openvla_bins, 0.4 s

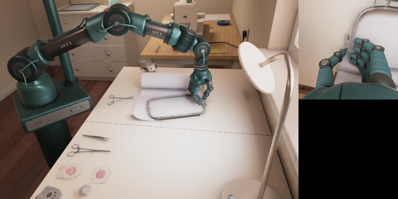R 249 -13 1143, 13 84 53, -96 23 -13, 15, tips 0 -17 145, 35 23 147, 12 21 147, -12 13 147, -35 14 147. Camera 634, -7 -85 -53

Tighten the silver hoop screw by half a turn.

128 128 128 128 128 128 1 128 138 124 128 124 127 128 124 127 128 124 126 128 124 126
